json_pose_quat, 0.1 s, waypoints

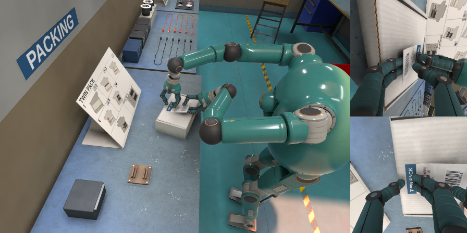R 616 21 93, 7 1 -100, -100 4 -7, 14, tips 0 -16 146, 12 14 147, -12 15 147. L 524 24 106, 77 1 -63, 63 0 77, 14, tips 0 16 145, 12 -15 146, -12 -15 147. Base. Camera 355 892 901, 18 -69 -70, -95 -30 5
{"right": {"position": [0.616, 0.021, 0.093], "rotation": [0.029, -0.692, 0.721, -0.020], "gripper": 0.014, "thumb": [0.000, -0.016, 0.146], "index": [0.012, 0.014, 0.147], "middle": [-0.012, 0.015, 0.147]}, "left": {"position": [0.524, 0.024, 0.106], "rotation": [0.301, 0.637, 0.640, 0.306], "gripper": 0.014, "thumb": [0.000, 0.016, 0.145], "index": [0.012, -0.015, 0.146], "middle": [-0.012, -0.015, 0.147]}, "base": [0.000, 0.000, 0.000]}

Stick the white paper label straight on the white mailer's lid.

{"right": {"position": [0.617, 0.020, 0.084], "rotation": [0.033, -0.695, 0.718, -0.021], "gripper": 0.018, "thumb": [0.000, -0.016, 0.145], "index": [0.012, 0.020, 0.149], "middle": [-0.012, 0.020, 0.148]}, "left": {"position": [0.519, 0.025, 0.105], "rotation": [0.300, 0.639, 0.640, 0.305], "gripper": 0.020, "thumb": [0.000, 0.018, 0.145], "index": [0.012, -0.022, 0.146], "middle": [-0.012, -0.019, 0.146]}, "base": [0.001, 0.000, 0.000]}
